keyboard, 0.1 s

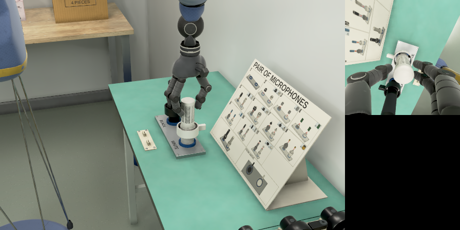R 49 625 1199, -1 100 0, -86 -1 -51, 50, tips 0 -37 177, 15 36 178, -15 36 178. Base. Camera 1576, 0 48 88, 100 0 0

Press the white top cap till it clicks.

> f11
